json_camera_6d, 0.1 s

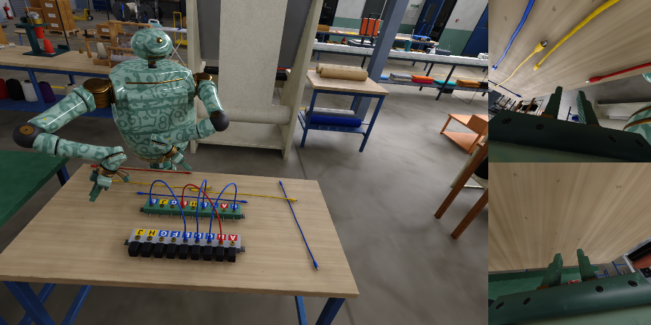R -645 144 1100, -55 82 19, 46 48 -74, 28. L -292 23 1318, 45 57 69, -62 -36 70, 28. Base. Camera 870, 9 -82 -56
{"right": {"position": [-0.645, 0.144, 1.100], "rotation": [0.696, 0.321, 0.642, 0.463, 0.482, -0.744], "gripper": 0.028}, "left": {"position": [-0.292, 0.023, 1.318], "rotation": [-0.647, 0.740, -0.186, -0.617, -0.364, 0.698], "gripper": 0.028}, "base": [0.000, 0.000, 0.000]}

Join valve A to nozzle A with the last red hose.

{"right": {"position": [-0.677, 0.131, 1.127], "rotation": [0.590, 0.401, 0.701, 0.497, 0.504, -0.706], "gripper": 0.028}, "left": {"position": [-0.276, 0.019, 1.348], "rotation": [-0.661, 0.751, -0.017, -0.537, -0.457, 0.709], "gripper": 0.028}, "base": [0.000, 0.000, 0.000]}
